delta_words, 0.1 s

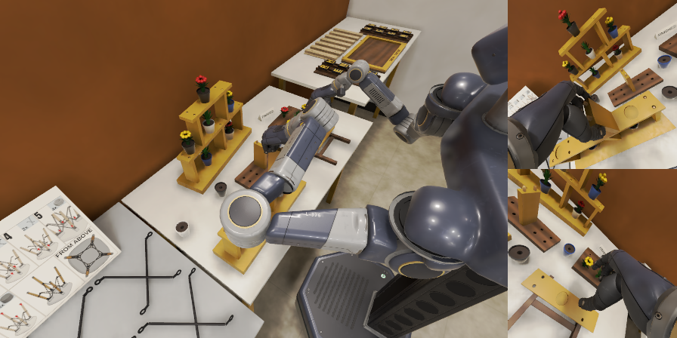R 262 667 922, 0 100 0, -89 0 45, 46, tips 15 5 125, 15 88 126, 6 44 74, -10 40 65, -21 39 59. L 60 569 576, -1 100 4, 82 3 -58, 38, tips 16 -9 124, 15 -78 125, 7 -45 62, -11 -43 56, -22 -42 51. Base. Camera 846, -2 74 67, 100 2 0

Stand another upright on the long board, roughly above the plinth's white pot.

R left 39 down 24 ccw 2 open 4t500497500i500503500m500500501r500500501l500500500 L left 1 up 3 open 3t500502500i500496500r500500500l501501500 B500500500
